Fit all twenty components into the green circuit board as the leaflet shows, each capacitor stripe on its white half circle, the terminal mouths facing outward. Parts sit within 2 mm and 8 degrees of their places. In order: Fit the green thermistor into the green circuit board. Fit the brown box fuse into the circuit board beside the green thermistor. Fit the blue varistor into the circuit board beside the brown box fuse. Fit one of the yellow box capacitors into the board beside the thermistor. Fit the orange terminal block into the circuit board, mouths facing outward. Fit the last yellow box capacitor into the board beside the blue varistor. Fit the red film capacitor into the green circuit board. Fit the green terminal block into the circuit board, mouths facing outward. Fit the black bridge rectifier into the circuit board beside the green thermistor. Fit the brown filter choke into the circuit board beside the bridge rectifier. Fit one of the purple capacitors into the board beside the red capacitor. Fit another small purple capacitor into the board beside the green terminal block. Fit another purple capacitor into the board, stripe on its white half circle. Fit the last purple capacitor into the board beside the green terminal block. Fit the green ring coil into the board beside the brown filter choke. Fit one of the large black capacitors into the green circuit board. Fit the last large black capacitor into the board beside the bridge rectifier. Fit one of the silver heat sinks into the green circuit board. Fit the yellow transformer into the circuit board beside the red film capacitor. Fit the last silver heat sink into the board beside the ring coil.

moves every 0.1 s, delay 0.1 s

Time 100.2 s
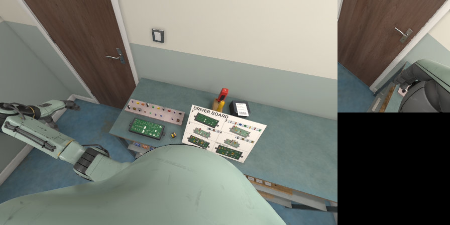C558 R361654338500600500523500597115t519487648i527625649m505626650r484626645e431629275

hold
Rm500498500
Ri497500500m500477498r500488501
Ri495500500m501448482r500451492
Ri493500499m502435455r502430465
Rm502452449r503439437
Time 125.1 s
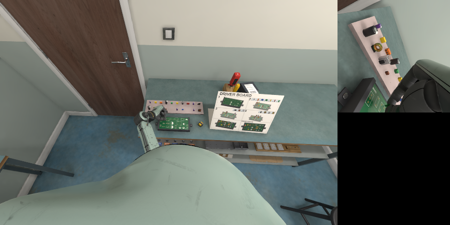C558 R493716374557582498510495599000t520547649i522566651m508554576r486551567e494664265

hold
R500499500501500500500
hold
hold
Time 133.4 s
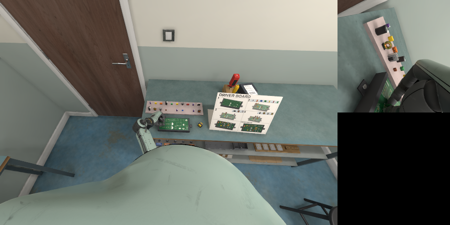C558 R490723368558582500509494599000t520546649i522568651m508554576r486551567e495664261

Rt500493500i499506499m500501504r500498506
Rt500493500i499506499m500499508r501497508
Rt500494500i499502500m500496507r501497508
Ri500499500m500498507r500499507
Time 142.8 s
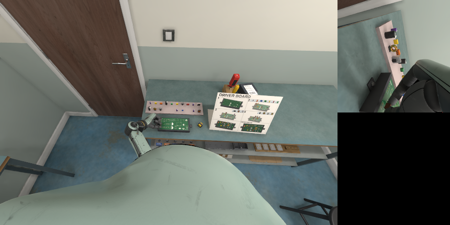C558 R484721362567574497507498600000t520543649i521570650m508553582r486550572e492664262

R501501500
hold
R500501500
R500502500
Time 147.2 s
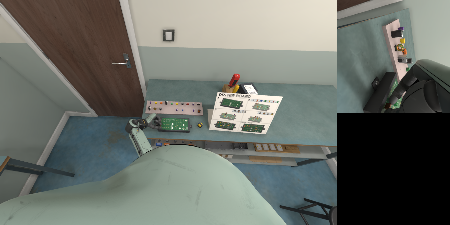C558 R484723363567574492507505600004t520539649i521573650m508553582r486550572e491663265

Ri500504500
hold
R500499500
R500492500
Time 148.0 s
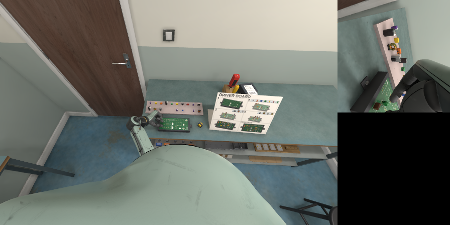C558 R488718366566574492507504600008t520538649i521576651m508553583r486549575e492663265

R543498537504500503500
R545499538504500503500m500500503
R545499538504500504500
R544499537505500503500
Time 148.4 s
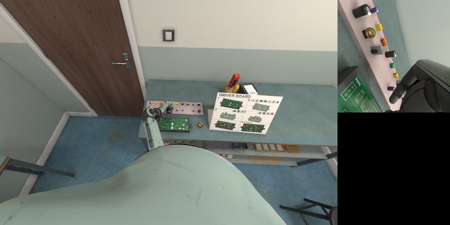C558 R504717380563578495507501600006t520539648i521575650m508553586r486548579e495662271

R542500535505500503500m500499502
R536501530504500503500r500500501
R529502524503500502500
R520504516503500501500
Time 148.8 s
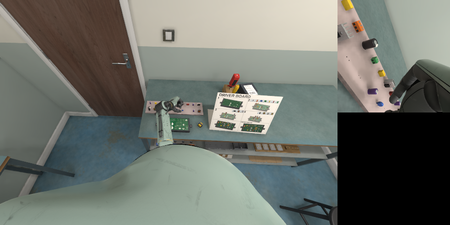C558 R524717397559581499508495600006t520539648i521575650m508552589r486548580e499659281

R512505510
R505503504
hold
hold
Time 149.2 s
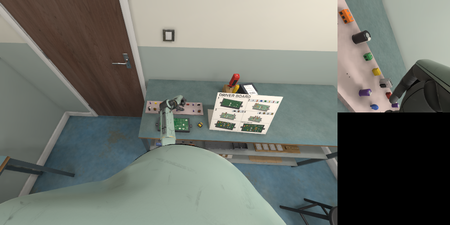C558 R529718401558581500508494599006t520539648i521575650m508552590r486548580e501657285

hold
hold
R500507500500499501500t500499500i500498499
R500513500t500503499i501494498m500500498r500500498
R500514500t500500501i500499500m499500500r501500500
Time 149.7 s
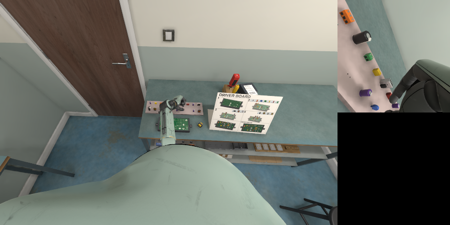C558 R529720401558582501508493599006t520538648i521574650m508552590r486548580e501657285

R499513500t500501500i500499500
R499512500t500502500i500498500m500500498r500501498
R500509500t500501500i500501500m500500501r499500500
R500504500
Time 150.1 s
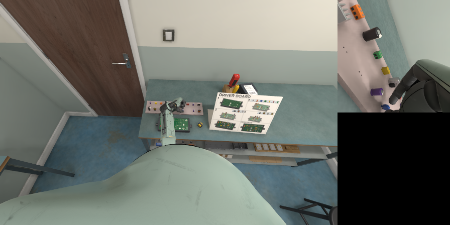C558 R528726401557582501508493599003t520540648i521571650m508552589r487548579e501656286

Rm500500502
Rt500499500r500500501
hold
Rt500501500
Rt500505500i500497500
hold
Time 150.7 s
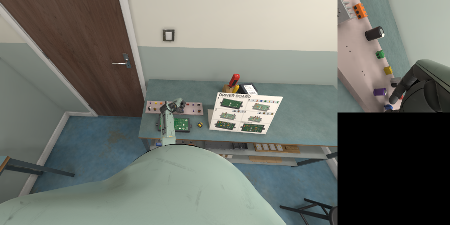C558 R528727401557582501507493599004t520540648i521573650m508552590r486548580e501656287

Rt500504500i500496500
Rt500504500i501496500
Rt500504500
Rt500504500i501496500
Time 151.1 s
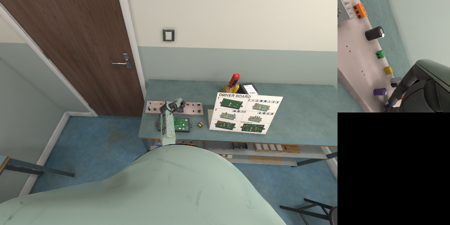C558 R528727401557582501507493599000t520545649i522569650m508552590r486548580e501656287

Rt500501499i500499499
Rt500504498i500495498m500500498r500500498
Rt501508497i501492497m500499496r500500496
hold
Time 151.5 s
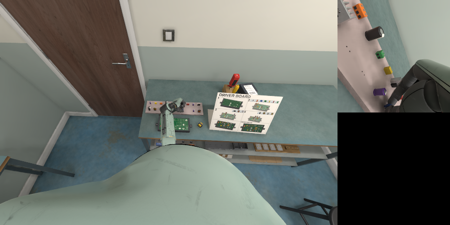C558 R528727401557582501507493599000t520546648i522567650m508552590r486548580e501656287

Rm500500496r500500496
Rm500500496r500500497
Rm500500496r500500497
Rm500500496r500501497
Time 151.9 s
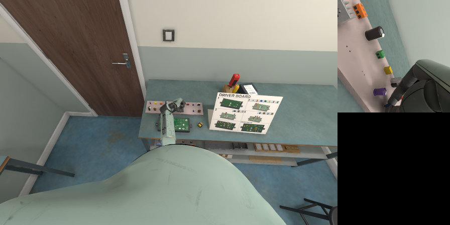C558 R528727401557582501507493599000t520547648i522567650m508552584r486548575e501656287

R500499500
R500494500m500500496r500501497
R498488497
R490483489501500500500m500500497r500501497
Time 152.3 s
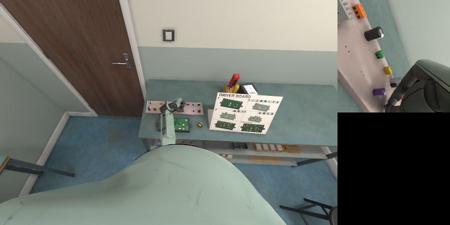C558 R528726401557582501507493599000t520547648i522567650m508552581r486549572e501657286

R480481479502501500500m500501498
R470485467503501499500
R461491459503501499500m500501498r500502499
R457497455503501500500
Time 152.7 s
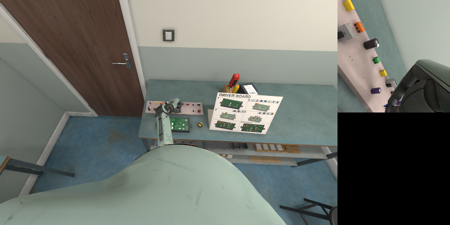C558 R520718392557582504508490599000t520547648i522567650m508553577r486550568e499661275

R457500455503501500500
R459501456502501499500
R462502459502501499500
R469503466502501500500
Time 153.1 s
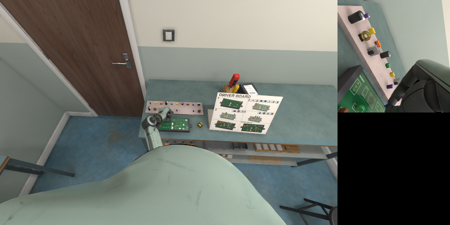C558 R503717375558581507509485599000t520547648i522567650m508553576r486552568e499665257

R476505475501501500500
R485507485500501500500
R493508493
hold
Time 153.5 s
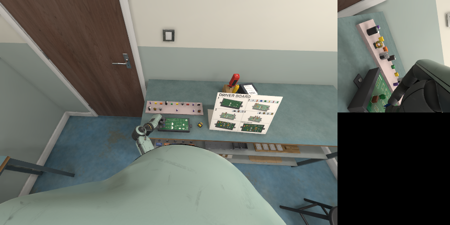C558 R491719361558581510509482598000t520547648i522567650m508553576r486552568e500666251

hold
R500500500
hold
hold
R500501501499500500500
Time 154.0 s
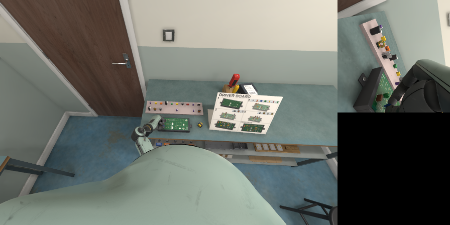C558 R490720360558581509510482598000t520547648i522567650m508553576r486552568e500666251

R500502501498500500500
hold
R500501500
hold
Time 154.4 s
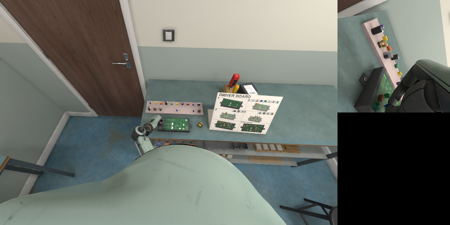C558 R490721361558581507510484598000t520547648i522567650m508553576r486552568e499665251

R500501500
R500502500
R500503500
hold
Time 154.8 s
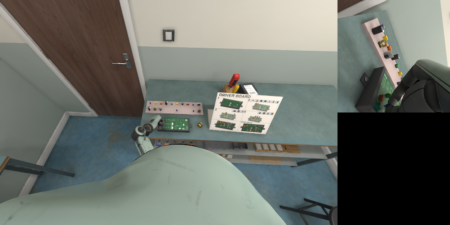C558 R490721361558581507510484598000t520547648i522567650m508553576r486552568e499665252

hold
hold
R500501500
R500503500
hold
